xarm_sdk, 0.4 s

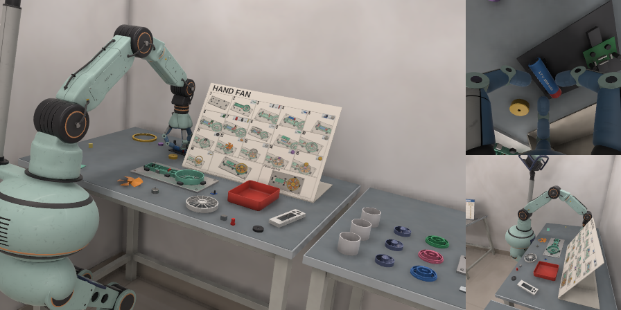R 560 -17 18, 0 0 -100, 38 -92 0, 37, tips 0 -26 132, 22 13 133, -23 13 132. Base. Camera -1092 -1137 646, 84 44 -30, 49 -87 9
arm.set_servo_cartesian([559.8, -16.6, 18.5, 179.8, 0.1, 22.5])
arm.set_gripper_position(220)
arm.move_thumb(0.0, -26.3, 132.3)
arm.move_index(22.5, 13.3, 132.7)
arm.move_middle(-23.2, 13.5, 132.4)
base.move(0.0, 0.0, 0.0)

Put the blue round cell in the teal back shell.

arm.set_servo_cartesian([559.4, -16.4, 10.7, 179.8, 0.1, 22.5])
arm.set_gripper_position(221)
arm.move_thumb(0.0, -26.2, 132.3)
arm.move_index(23.1, 13.2, 132.0)
arm.move_middle(-23.3, 13.5, 132.3)
base.move(0.1, 0.1, 0.0)
